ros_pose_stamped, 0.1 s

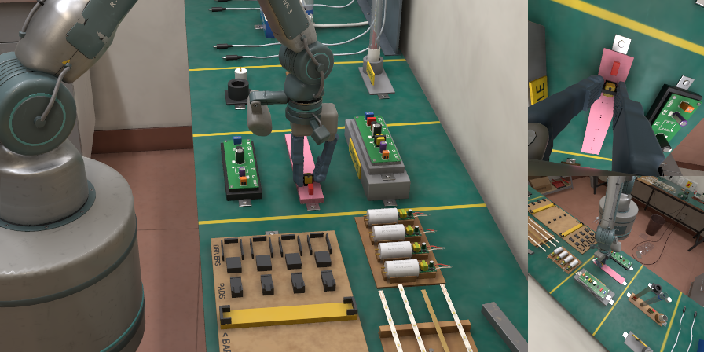R 514 -132 826, -1 0 -100, -76 65 1, 21. Camera -552 -1065 1734, 60 59 -54, 69 -72 0
pose: {position: {x: 0.5143, y: -0.1317, z: 0.8263}, orientation: {x: 0.419, y: -0.908, z: -0.004, w: 0.003}}
gripper: {position: 0.0208}

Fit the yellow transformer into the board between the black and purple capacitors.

pose: {position: {x: 0.5146, y: -0.1317, z: 0.8319}, orientation: {x: 0.415, y: -0.910, z: -0.004, w: 0.003}}
gripper: {position: 0.0130}
